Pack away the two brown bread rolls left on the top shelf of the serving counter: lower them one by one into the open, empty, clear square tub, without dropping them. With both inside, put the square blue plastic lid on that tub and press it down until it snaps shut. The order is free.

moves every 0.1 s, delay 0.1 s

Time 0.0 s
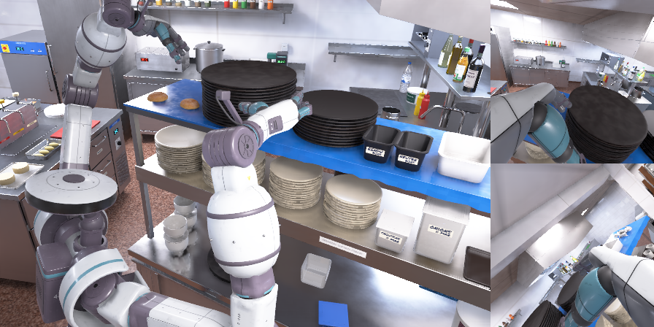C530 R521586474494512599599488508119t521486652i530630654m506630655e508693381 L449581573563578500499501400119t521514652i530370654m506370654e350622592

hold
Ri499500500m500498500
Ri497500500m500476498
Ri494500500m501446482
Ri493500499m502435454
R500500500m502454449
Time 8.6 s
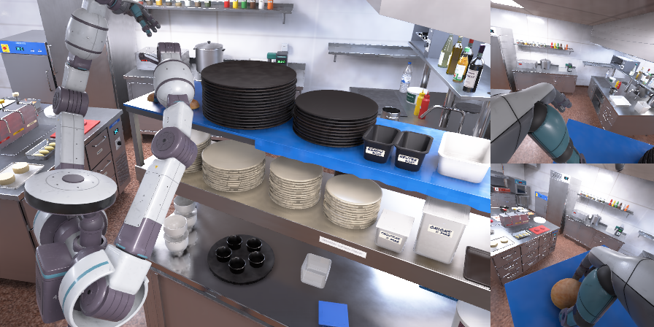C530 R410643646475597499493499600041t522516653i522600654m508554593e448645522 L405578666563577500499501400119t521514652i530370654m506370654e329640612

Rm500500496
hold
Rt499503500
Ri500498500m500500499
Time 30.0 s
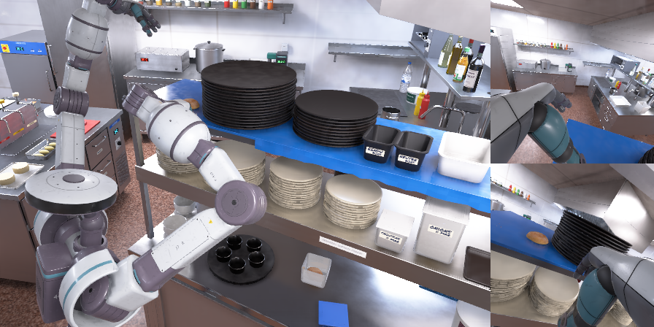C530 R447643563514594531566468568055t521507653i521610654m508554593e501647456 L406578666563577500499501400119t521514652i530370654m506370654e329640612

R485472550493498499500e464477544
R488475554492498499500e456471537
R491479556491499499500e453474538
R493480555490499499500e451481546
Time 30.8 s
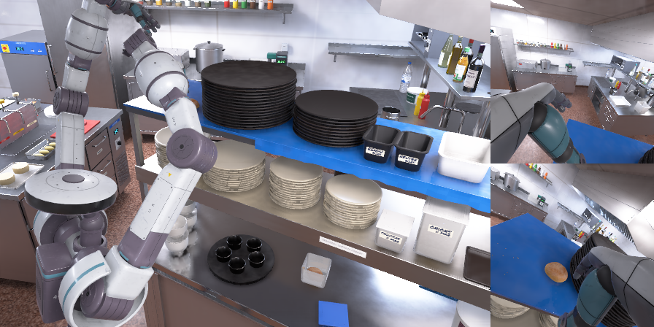C530 R438624603513599504564488576055t521507653i521610654m508554593e464630493 L405578666563577500499501400119t521514652i530370654m506370654e329640612

R502495532494500499500e453496528
R502497523496500499500e463501525
R503498516498500499500e473501517
R504499511499500499500e481500511
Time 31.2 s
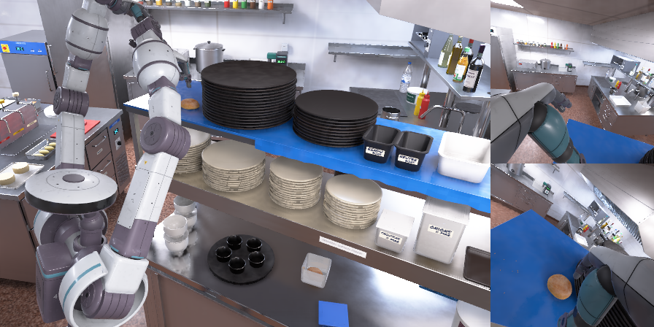C530 R438623617512599492564498577055t521507653i521610654m508554593e443628506 L405578666563577500499501400119t521514652i530370654m506370654e329641612

R503500505
hold
hold
R500499500500500500500
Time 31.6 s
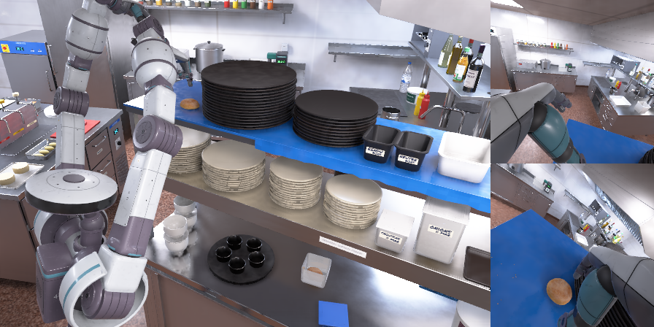C530 R439622620513599491564499577055t521507653i521610654m508554593e438629509 L406578666563577500499501400119t521514652i530370654m506370654e329641612

hold
hold
hold
hold
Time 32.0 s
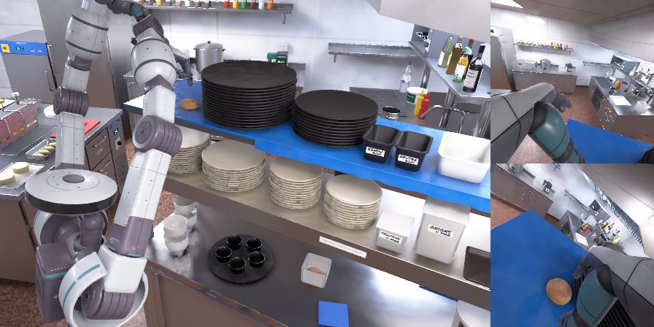C530 R439622620513599491564499577055t521507653i521610654m508554593e438629509 L406578666563577500499501400119t521514652i530370654m506370654e329640612

hold
hold
R500500500
hold
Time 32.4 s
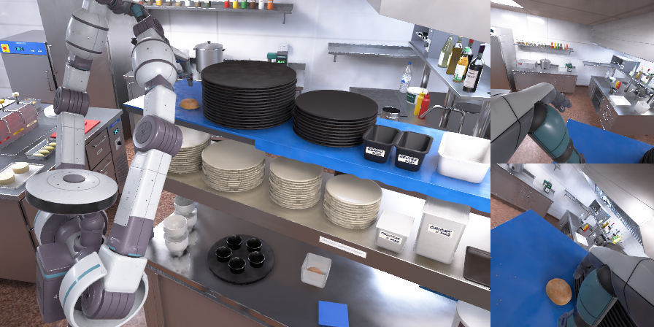C530 R439622620513599491564499577055t521507653i521610654m508554593e438629509 L406578666563577500499501400119t521514652i530370654m506370654e329640612

hold
hold
R504508504500501500500
R508515508500502500500
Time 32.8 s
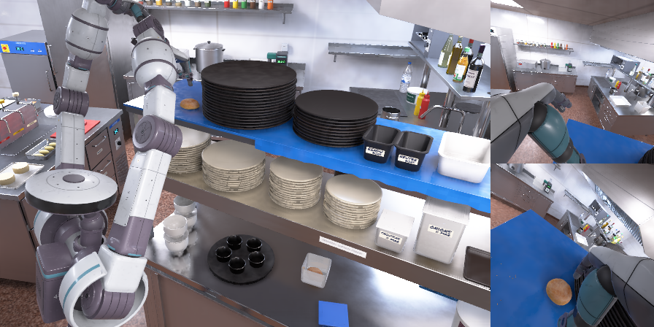C530 R439622620513599491564498577055t521507653i521610654m508554593e438629509 L406578666563577500499501400119t521514652i530370654m506370654e329640612

R513522513500502500500
R514523515500502500500
R512525512500502500500
R508524508
